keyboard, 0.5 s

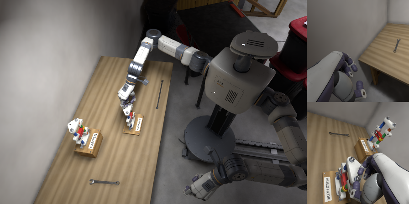R -180 965 632, 7 99 -15, -72 -5 -69, 8, tips 18 30 107, 18 63 108, 6 44 74, -10 40 66, -21 39 60. L 118 879 174, -28 93 23, 71 4 71, 14, tips 17 -26 107, 17 -68 108, 6 -43 74, -10 -40 66, -22 -39 60. Base. Camera 1157, -3 83 56, 100 4 0

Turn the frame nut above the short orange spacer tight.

R> i1 x8 thumb -1 4 0 index 1 -8 0
